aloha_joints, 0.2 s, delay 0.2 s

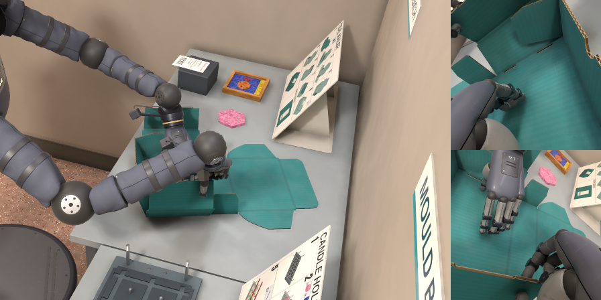R joints 53 31 -26 71 70 -93 -51, 615 -252 875, -2 -7 -100, 37 93 -7, 9, tips 15 25 111, 19 51 108, 6 46 63, -10 43 56, -22 42 51. L joints 58 10 -68 71 71 -57 -28, 562 -81 775, 3 -2 -100, -23 97 -3, 96, tips 16 13 122, 21 -106 124, 5 -106 125, -12 -106 122, -28 -105 102. Torso joints 629. Base. Camera 375 -1282 1838, 21 76 -62, 98 -18 11
[1.014, 0.180, -1.192, 1.234, 1.246, -0.991, -0.485, 1.00, 0.016, 0.013, 0.122, 0.021, -0.106, 0.124, 0.005, -0.106, 0.125, -0.012, -0.106, 0.122, -0.028, -0.105, 0.102, 0.923, 0.540, -0.451, 1.234, 1.217, -1.616, -0.892, 0.09, 0.015, 0.025, 0.111, 0.019, 0.051, 0.108, 0.006, 0.046, 0.063, -0.010, 0.043, 0.056, -0.022, 0.042, 0.051, 0.629, 0.000, 0.000, 0.000]

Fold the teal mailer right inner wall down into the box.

[1.004, 0.147, -1.220, 1.150, 1.248, -1.009, -0.515, 0.93, 0.016, 0.008, 0.123, 0.021, -0.106, 0.124, 0.005, -0.100, 0.128, -0.013, -0.106, 0.122, -0.028, -0.105, 0.102, 0.888, 0.603, -0.298, 1.135, 1.390, -1.595, -1.066, 0.22, 0.016, 0.022, 0.107, 0.017, 0.069, 0.108, 0.006, 0.045, 0.071, -0.010, 0.040, 0.064, -0.022, 0.040, 0.056, 0.628, 0.000, 0.000, 0.000]
